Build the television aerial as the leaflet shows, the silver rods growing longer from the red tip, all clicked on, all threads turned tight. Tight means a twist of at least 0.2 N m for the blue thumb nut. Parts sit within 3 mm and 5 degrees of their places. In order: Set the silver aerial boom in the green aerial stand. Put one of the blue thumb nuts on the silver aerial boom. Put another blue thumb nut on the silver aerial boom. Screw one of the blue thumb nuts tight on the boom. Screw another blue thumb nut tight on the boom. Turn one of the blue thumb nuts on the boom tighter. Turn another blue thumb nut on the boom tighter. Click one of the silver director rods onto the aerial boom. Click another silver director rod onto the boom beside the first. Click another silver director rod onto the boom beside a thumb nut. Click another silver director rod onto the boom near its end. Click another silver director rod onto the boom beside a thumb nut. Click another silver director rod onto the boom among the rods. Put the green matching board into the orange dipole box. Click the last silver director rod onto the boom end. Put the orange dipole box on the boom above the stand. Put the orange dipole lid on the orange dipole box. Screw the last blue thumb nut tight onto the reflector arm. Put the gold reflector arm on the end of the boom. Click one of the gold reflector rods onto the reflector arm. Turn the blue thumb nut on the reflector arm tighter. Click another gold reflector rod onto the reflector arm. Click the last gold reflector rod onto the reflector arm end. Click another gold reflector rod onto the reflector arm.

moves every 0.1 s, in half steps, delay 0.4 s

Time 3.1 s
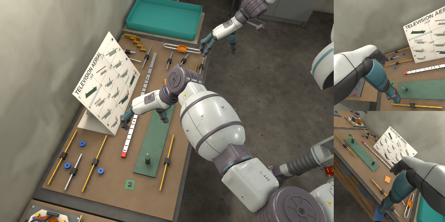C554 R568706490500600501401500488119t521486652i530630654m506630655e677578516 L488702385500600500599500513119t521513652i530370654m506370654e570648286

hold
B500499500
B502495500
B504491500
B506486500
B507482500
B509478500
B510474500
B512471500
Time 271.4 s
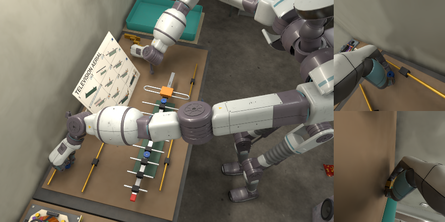C554 R475773567522553582403499526013t521535653i523582655m509554584e552672578 L402771373499600500568500573010t522464653i523422655m509444578e532686374

R502456499496494500500t502523493i503475492m500501498
R507444496487486501500t502516496i503482495m500501498e556482551
R513442495479480503500t502512497i502486496m500501498e577484563
R516442493475476505500t502515496i502484495m500501499
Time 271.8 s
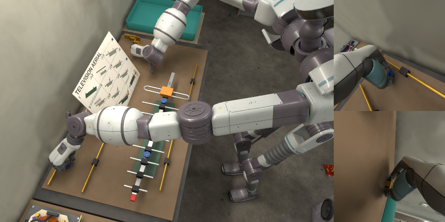C554 R475771567522553582403500526013t521535653i523582655m509555580e553671579 L402772373499600500568500573010t522464653i523422655m509444578e532686374

R517442490474474504500t503518495i503481494
R520444490473474502500t503521494i503479494m500500501
R520444490472474500500t503524493i504476493
R518446492471474498500t503527492i504474491
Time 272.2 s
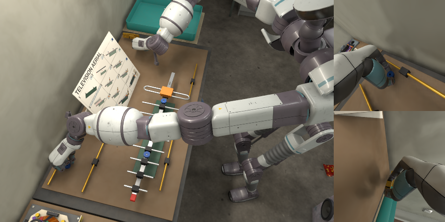C554 R477759565509564576401500512014t521534653i523582654m509556578e568666591 L402771373499600500568500573010t522464653i524422655m509444578e532686374

R517448490473474497500t504527492
R517446490473474497500
R519448489472474496500
R520450486473474493500 Lt501488496
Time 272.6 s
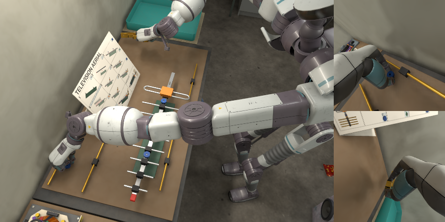C554 R481748562496578562400500493014t521535653i523581655m509556579e588663603 L402772373499600500568500573010t522464653i524423655m509444578e532686374

R520452483473474493500
R521456481473474490500
R521458476472474489500
R521464473474474488500
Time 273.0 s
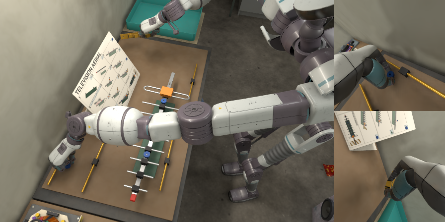C554 R485737558488589544404500473014t521535653i523581655m509556579e605663608 L402771373499600500568500573010t522464653i524422655m509444578e532686374

R523472468474474488500
R524480462476474487500
R526490461476474484500
R528496460476474484500
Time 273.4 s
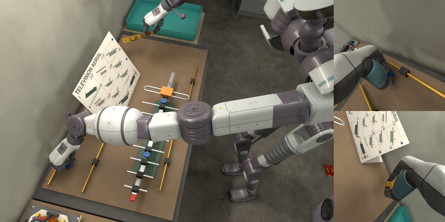C554 R490729553488596524411501455014t521535653i523581655m509556579e615664610 L402772373499600500568500573010t521464653i524423655m509444578e532686374

R529498459477474481500
R531496463479474480500
R532494464479472480500
R533494466481472479500
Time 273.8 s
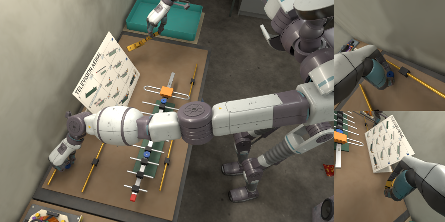C554 R496726543496600506421500438014t521535653i523581655m509556579e616664611 L402772373499600500568500573010t521464653i524423655m509444578e532686374

R535494470481474476500
R538492470481474476500
R538492470483474475500
R537492469485474474500
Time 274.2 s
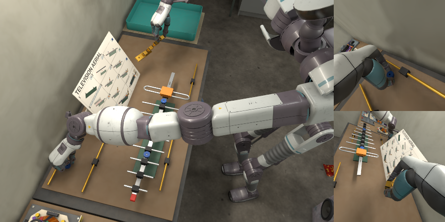C554 R504725535510599492435500424014t521535653i523581655m509556579e612663610 L402772373499600500568500573010t521464653i523423655m509444578e532686374

R532494464486474473500
R529498459489472474500e442486488
R525504455489474474500e435484480
R517506455490476476500
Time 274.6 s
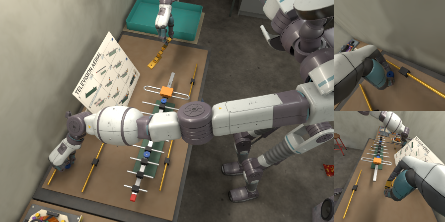C554 R513723528529594483451499413014t521535653i523581655m509556579e607662609 L402772373499600500568500573010t521464653i524423655m509444578e532686374

R514514464494480478500 Lt503488498
R507520480496486486500
R502520492498494492500
hold
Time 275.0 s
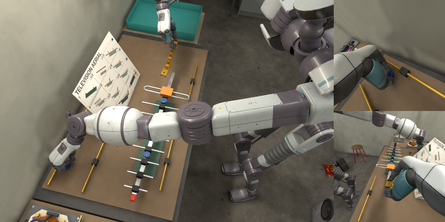C554 R519723519548586483469499405014t522535653i523581655m509556579e594660605 L402772373499600500568500573010t521464653i524423655m509444578e532686374

R500502500500500500500
hold
hold
R501504506497502502500t503521494i504479493
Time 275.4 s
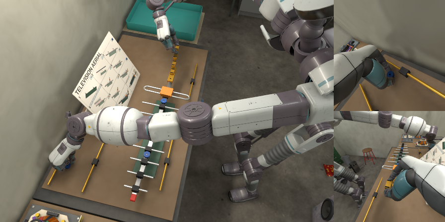C554 R520726516555582485475500403014t522535653i523581655m509556579e588660602 L402772373499600500568500573010t522464653i524423655m509444578e532686374

R503508510496504505500t503518495i503482495
Rt502515496i502485496
R501500502t501513497i501487496
Rt501512497i501488497
Rt501510498i502489497
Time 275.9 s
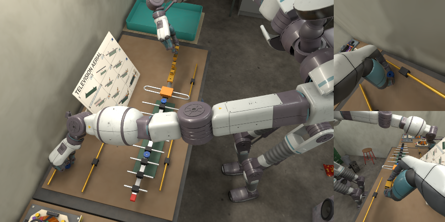C554 R521726517554582484474498403014t522534653i523582655m509556579e590660603 L402772373499600500568500573010t522464653i524423655m509444578e532686374

hold
Rt501509498i502490498
R499504503497500499500i501490498
R502516511489498504500
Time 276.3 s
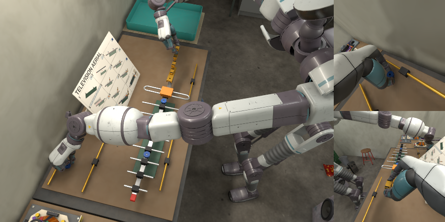C554 R521727517553583483473497404014t522534653i523582655m509556579e590660604 L402772373499600500568500573010t522464653i524423655m509444578e532686374

R504532519481498507500t501509498
R505538520478498506500
R505536516480498505500t500508498
R502528508488500503500i501490497
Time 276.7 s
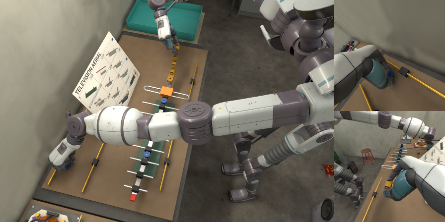C554 R521727518553583482474496404015t522534653i523582655m509556579e591661604 L402772373499600500568500573010t522464653i524423655m509444578e532686374

R499518503494500501500
R498508497
R497504495
R500502496
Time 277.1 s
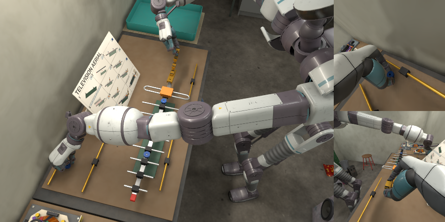C554 R522735521549582470475480405015t522534653i523582655m509556579e593664605 L402772373499600500568500573010t522464653i523423655m509444578e532686374

R501502495
R500500496i501492498
R497500495
R497498495502500499500
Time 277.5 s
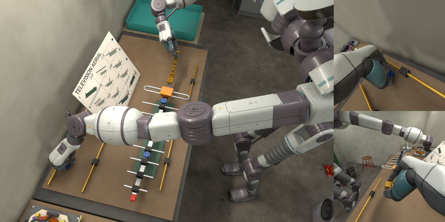C554 R521737520549582469476479405015t522533653i523581654m509556579e593664604 L402772373499600500568500573010t522464653i523423655m509444578e532686374

R500496493504500500500
R497490490508500498500
R494484490511502498500
R497484490512500497500e495486499
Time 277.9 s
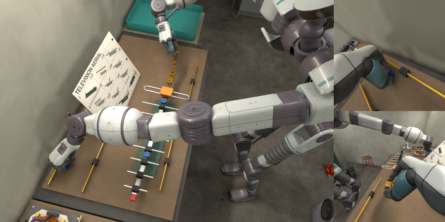C554 R521737519549582469476479405015t522533653i523582654m509556579e592664604 L402772373499600500568500573010t522464653i523423655m509444578e532686374

R501486490512500497500e491488496
R499492491510500497500e491494496
R498502497506500499500e491496496
R498506497504500500500
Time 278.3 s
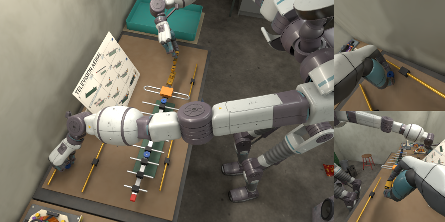C554 R521735518550583475475486404015t522533653i523582654m509556579e591662604 L402772373499600500568500573010t522464653i523423655m509444578e532686374

R499506494506500499500
R500508496
R500508496502500499500
R500506500
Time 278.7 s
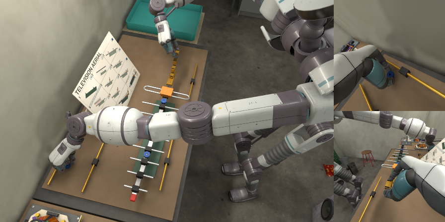C554 R521734517552583480475493403015t522533653i523582654m509556579e589661603 L402772373499600500568500573010t522464653i523423655m509444578e532686374

hold
hold
R499502498
Rt500507499i501494499 L500498500
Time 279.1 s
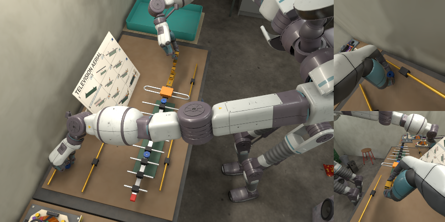C554 R521735516553583483475496403015t522533653i523581654m509556579e588661602 L402772373499600500568500573010t522464653i523423655m509444578e532686374

Rt500502500i500498500 L500484500
Rt500499500i500501500 L500464500
L509448507502504499500
R500500500i500501500 L521442516502508499500
R497486502t500500499i500502500 L539440530500514500500
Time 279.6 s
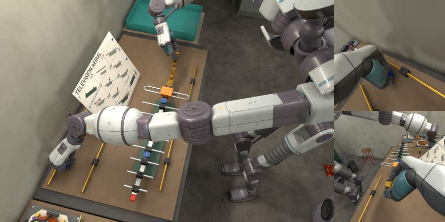C554 R521735516553583483475496403016t522532653i523581654m509556579e588661602 L403771373499600500568500573010t522464653i523423655m509444578e532685373

R494470501t500497500i499503500 L559444549500518500500e516428409
R495460499t500493500i499507500m500499504 L571448558501520497500e519430422
R504462495503500501500t500490500i499510500m500500507 L576454562502520496500e520444435
R524472486503496505500t499489500i499512500m500500507 L577462566502520496500e519456447
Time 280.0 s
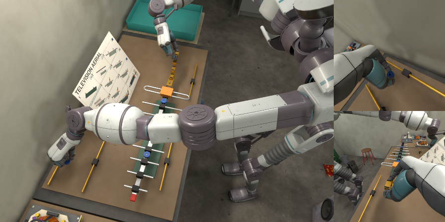C554 R521735516553583483475496403018t522531653i523583654m509556579e588661602 L405760375499600500571501570010t522464653i523423655m509444578e533674357

R546484475503490510500m500500507 L576468569501520497500e518464457
R563498469503484517500m500499506 L577476571501520497500e514468469
R571506467504480523500m500499506 L578484572501520497500e512472477
R571516467505480525500 L579490574501520497500e510476482
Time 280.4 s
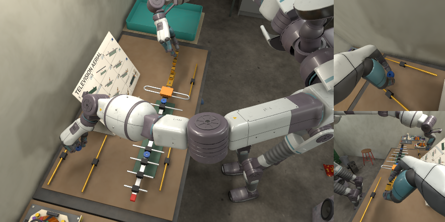C554 R521727515552584483475496403030t522523653i522592654m509555584e590660603 L420749388499600500580501559010t522464653i523423655m509444578e537660342

R563528469503480524500 L577496575501520497500e506486490
R551546477501478525500 L576502578501520497500e502490496
R539562484501478525500 L575502579501522497500e499492503
R528572493501478525500 L575502579501522497500e499492505
